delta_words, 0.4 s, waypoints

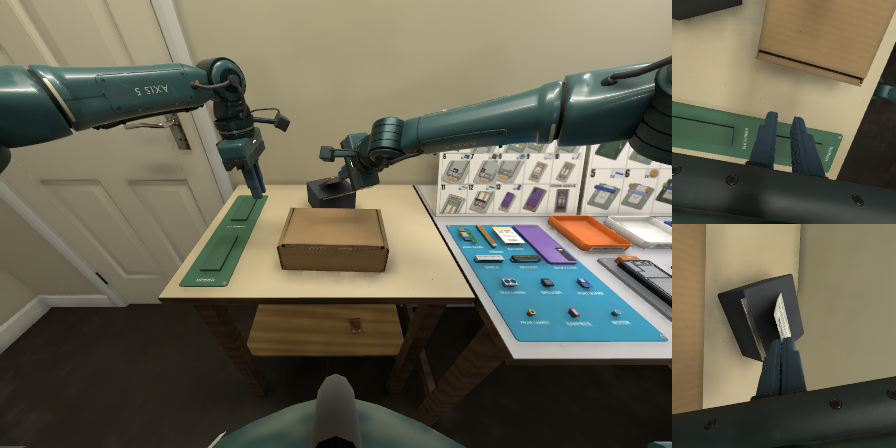R 20 252 527, -33 62 71, -26 -78 57, 0. L -173 249 441, 9 100 0, -1 0 -100, 15. Base. Head 0 38. Camera 400, 0 62 79, 100 0 0

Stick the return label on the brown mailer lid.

R left 4 up 37 near 57 cw 9 L right 0 B500500500
